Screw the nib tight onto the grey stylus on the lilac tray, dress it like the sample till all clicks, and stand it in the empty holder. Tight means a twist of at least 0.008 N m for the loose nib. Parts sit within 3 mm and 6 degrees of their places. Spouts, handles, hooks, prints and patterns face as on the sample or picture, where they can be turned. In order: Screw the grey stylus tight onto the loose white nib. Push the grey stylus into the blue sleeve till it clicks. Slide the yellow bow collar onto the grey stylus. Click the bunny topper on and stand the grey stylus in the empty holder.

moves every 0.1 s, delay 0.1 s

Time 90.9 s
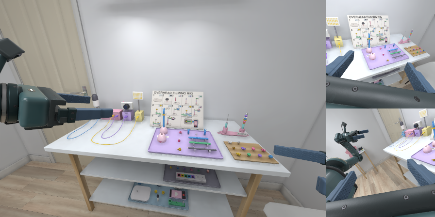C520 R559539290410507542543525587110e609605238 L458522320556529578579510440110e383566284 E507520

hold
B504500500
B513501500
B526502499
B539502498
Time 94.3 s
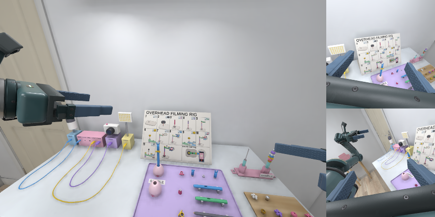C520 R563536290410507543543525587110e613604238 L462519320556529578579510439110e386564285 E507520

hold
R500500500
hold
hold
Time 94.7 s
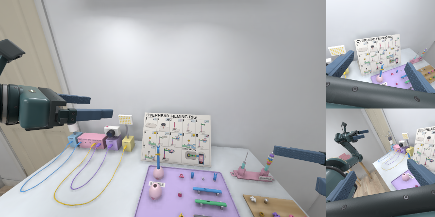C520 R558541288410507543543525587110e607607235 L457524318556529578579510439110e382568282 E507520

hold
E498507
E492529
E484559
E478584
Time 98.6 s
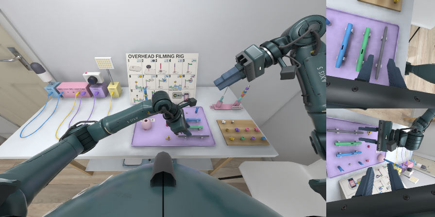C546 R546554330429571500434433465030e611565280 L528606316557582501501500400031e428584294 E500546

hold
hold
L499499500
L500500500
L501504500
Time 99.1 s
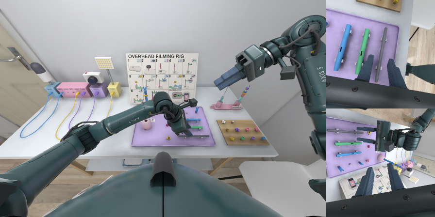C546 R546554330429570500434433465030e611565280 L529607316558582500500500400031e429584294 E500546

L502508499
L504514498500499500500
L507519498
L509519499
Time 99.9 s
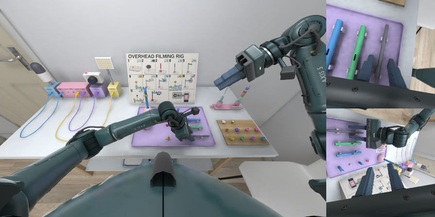C546 R546554330429570500434433465030e611565280 L534617315558582501501500400031e432588291 E500546

hold
hold
L500500500500500500470
hold
L500500500
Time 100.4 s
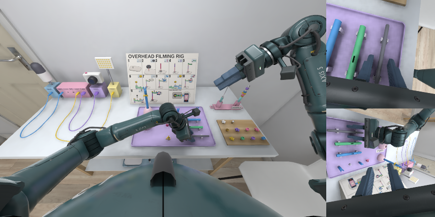C546 R546554330429570500434433465030e611565280 L534618315558582501501500400031e433588291 E500546

hold
hold
hold
hold
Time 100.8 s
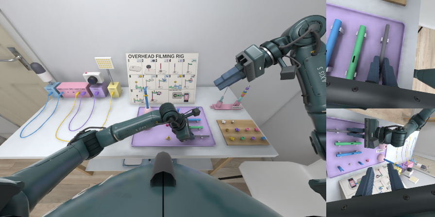C546 R546554330429570500434433465030e611565280 L534618315558582501501500400008e433588291 E500546

hold
L500495500
L499489500e501500501
L497480502500500497500
R499501500 L495475504500500493500
R496503500 L489475508500500486500
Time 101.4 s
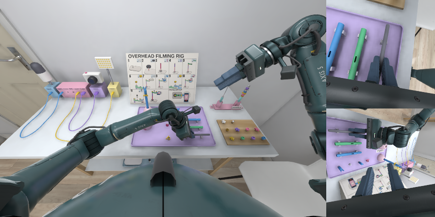C546 R546554330429570500434433465030e611565280 L534614315559581501501500400008e433588292 E500546

R492508499 L484478511499501480500
R486514499 L480478513499501476500
R482519499 L479477514500500475500
R479521498 L478476514500500474500
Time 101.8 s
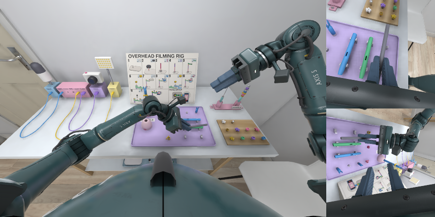C546 R542558329429571500434433465030e610567279 L528603320578562500501499400008e421590286 E500546

R479522498 L478476514500501475500
R479522498 L480479513500500478500
R480521499 L484483511500500481500
R485516499 L489488507500500487500
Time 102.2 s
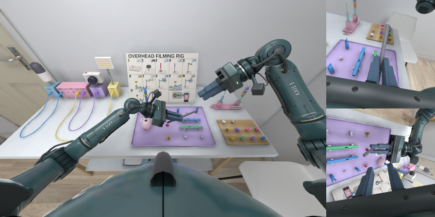C546 R533567329429571499434433465030e608572279 L518593326595531500501500400008e412595277 E500546

R490510499 L494492504501500492500
R495505499 L497497502
R499502500 L499500501500500499500
L500500500
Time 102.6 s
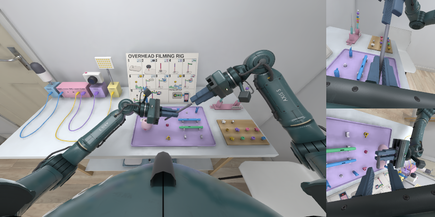C546 R528572328429571500434433465030e606575279 L514589328598518501501500400008e412597273 E500546

hold
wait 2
L501500499
hold
hold
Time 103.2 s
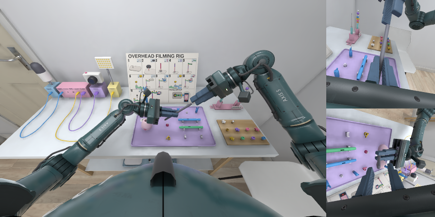C546 R528572328429571500434433465030e606575279 L514589328598517501501500400008e412598273 E500546

hold
R498504500
R496508501
R492512501501500500500
R489513501
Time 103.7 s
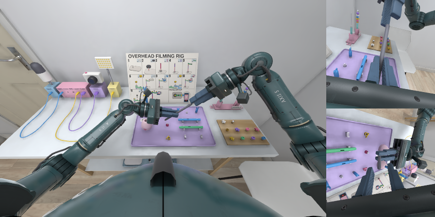C546 R528574328429571500434434465030e605576279 L515589328598517501501500400008e412598273 E500546

R490512500
R492508500
R496504500
hold
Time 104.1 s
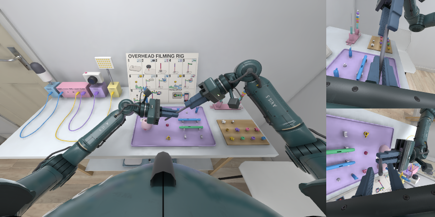C546 R524579329429571500434434465030e604578278 L515589328598517501501500400008e412598273 E500546

hold
R500500500500500500470
hold
hold
hold
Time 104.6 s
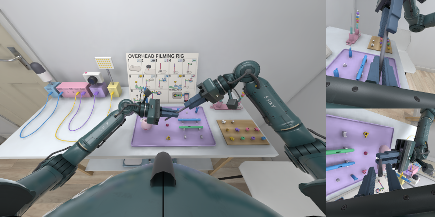C546 R523579329429571500434434465019e604578278 L515589328598517501501500400008e412598273 E500546

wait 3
R500500500
hold
hold
L500500500500500500522
hold
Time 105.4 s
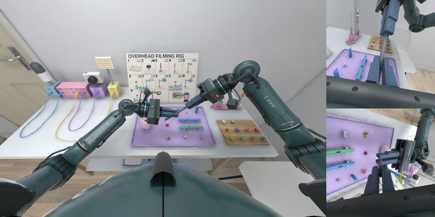C546 R523579329429571500434434465008e604578278 L515589328598517501501500400008e412598273 E500546

hold
hold
hold
hold
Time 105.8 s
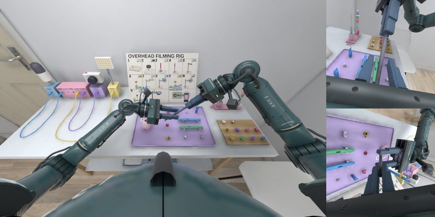C546 R523579329429571500434434465008e604578278 L515589328598517501501500400030e412598273 E500546

R499500500500499498500 L498500500
R497500501502498496500 L493499500
R492500503504496491500 L484497500
R487501504505494486500 L473495500500500501500
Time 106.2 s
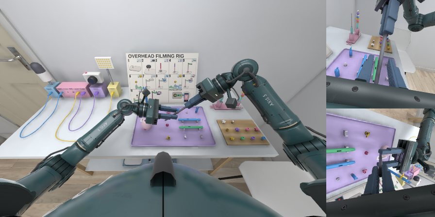C546 R522579329433574500432438462008e603577280 L512589328599517501501500400030e412597273 E500546

R482501505506491480500 L462495500500500505540
R479501506507488476500e471471538 L453495500500500511500
R478500507507486474500e471457539 L446495500500500516500
R478499507506486474500e470448536 L441494500500500519500
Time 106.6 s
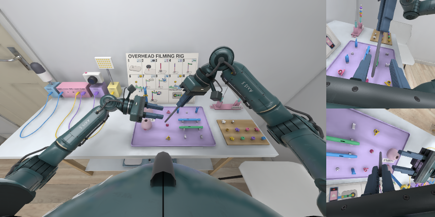C546 R514580331459591499423465446008e593569293 L495587328596528501501500400045e400592270 E500546

R480499507505486476500e467448530 L442495499499500519500
R483499506503487478500e466452523 L444495499499500518500
R487499504501490483500e471462515 L450495499500501516500
R491499502500494489500e479478508 L460495499500501513500
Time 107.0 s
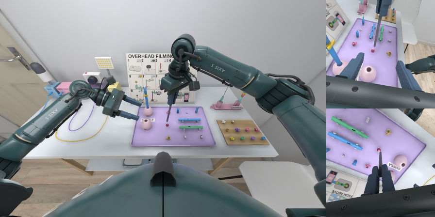C546 R506579334493600500429495430008e579547306 L471585327585553501501500400070e385578268 E500546

R495499502500497495500e487489504 L471497500500500510500
R498500501e497495501 L482499500500500506500
L491500500500500503500
R501500500500500500500 L497499500
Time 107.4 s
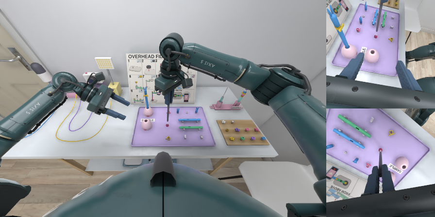C546 R504579335500600500432500427008e573541309 L460584327577564501500500400070e379571266 E500546

R500500500
L500500500
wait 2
R500504500
R500508500e501498500
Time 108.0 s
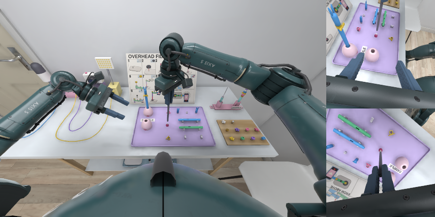C546 R504579335500600500432500427008e573541309 L459584327577564501501500400070e379571266 E500546

R500510500e501497500
R500509500e501498500 L500500500
R500508500e501498500
R500506501500502500500e500501500
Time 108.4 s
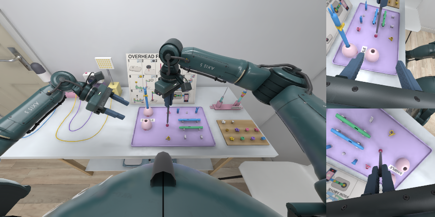C546 R504583335500600500432500427008e574541309 L459584327577564501501500400070e379571266 E500546

R500504501500513500500e500502500
R500504500500527500500
R500504500500541500500
R500504500500551500500
